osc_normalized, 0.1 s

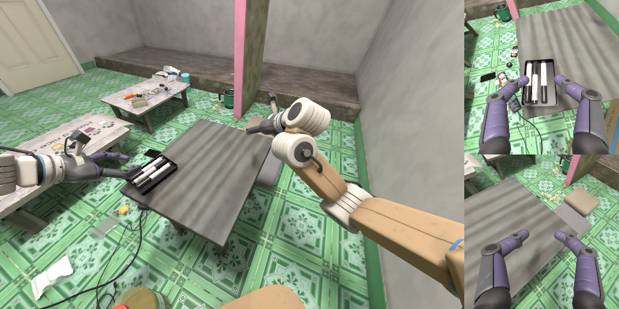R 629 -269 546, 77 3 -64, 4 -100 0, 41, tips 0 -29 146, 0 29 146. L 611 145 537, 49 -62 -61, -81 -58 -6, 41, tips 0 29 146, 0 -28 147. Camera 218 -27 884, 67 -24 -70, -33 -94 0

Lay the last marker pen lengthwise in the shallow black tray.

[0.000, 0.000, 0.000, 0.000, 0.000, 0.000, 0.34, 0.000, 0.000, 0.000, 0.000, 0.000, 0.000, -0.026, 0.037, 0.051, -0.013, 0.011, -0.003, 0.34, 0.000, 0.000, 0.000, 0.000, 0.000, 0.000]
